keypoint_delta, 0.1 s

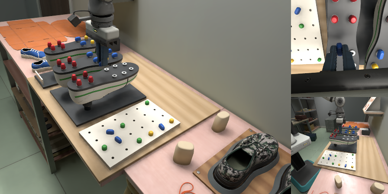R -111 351 668, 0 100 -1, -70 1 71, 11. Camera 558, 5 59 81, 100 -9 0

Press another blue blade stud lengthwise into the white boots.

R505512537492500508509499494
